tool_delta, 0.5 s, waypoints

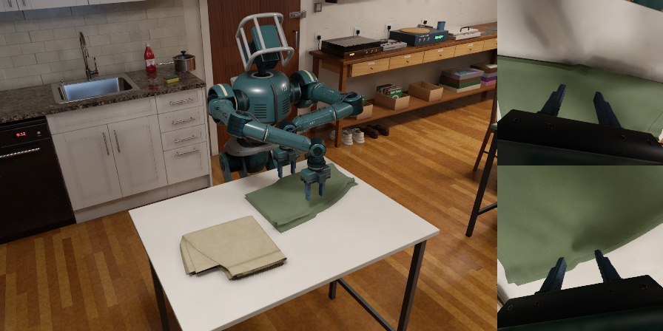R 234 859 1340, 0 100 0, 88 0 47, 54. L 138 854 1514, 0 100 -1, 89 1 47, 53. Base. Camera 1722, -1 47 88, 100 3 0

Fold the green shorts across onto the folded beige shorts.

R502500544500501500500 L503500548500501501500 B500500500
